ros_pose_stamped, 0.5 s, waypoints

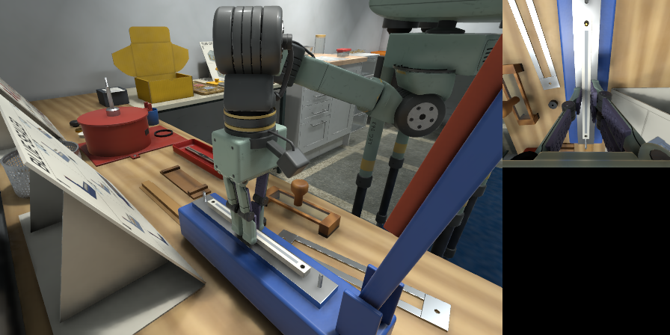R 771 16 901, 0 0 -100, 100 4 0, 13. Base. Camera 979 268 1161, -57 -69 -46, -77 64 0
pose: {position: {x: 0.7712, y: 0.0157, z: 0.9013}, orientation: {x: -0.692, y: -0.722, z: 0.000, w: 0.001}}
gripper: {position: 0.0135}
base: {forward: 0.0000, left: 0.0000, turn_left: 0.000}

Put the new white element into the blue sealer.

pose: {position: {x: 0.7712, y: 0.0157, z: 0.8983}, orientation: {x: -0.692, y: -0.722, z: -0.001, w: -0.004}}
gripper: {position: 0.0276}
base: {forward: 0.0001, left: -0.0001, turn_left: 0.000}
